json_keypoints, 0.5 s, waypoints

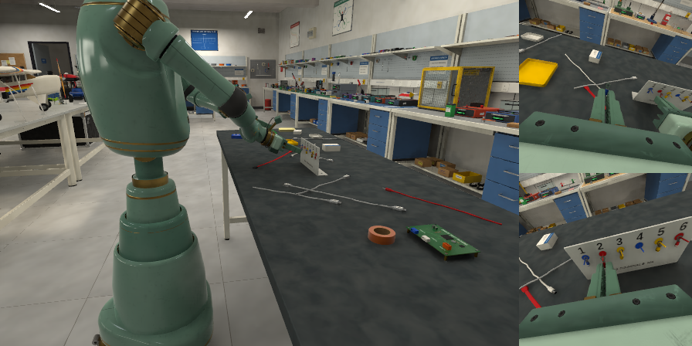R 572 37 64, 91 -1 -41, -1 -100 -1, 4. L 493 218 137, 91 -1 -41, -1 -100 0, 5. Base. Camera 165 -1189 354, 19 94 -29, 98 -20 0
{"right": {"points": [462.5, 37.5, 113.0, 572.3, 48.8, 64.5, 572.0, 24.7, 64.2]}, "left": {"points": [383.4, 219.2, 186.0, 492.7, 206.1, 136.7, 492.9, 230.8, 136.7]}, "base": [0.0, 0.0, 0.000]}

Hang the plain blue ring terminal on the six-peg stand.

{"right": {"points": [470.3, 37.0, 112.0, 580.1, 46.2, 63.3, 579.8, 26.2, 63.1]}, "left": {"points": [383.4, 219.3, 186.0, 492.7, 208.5, 136.8, 492.8, 228.5, 136.7]}, "base": [0.0, -0.2, 0.000]}
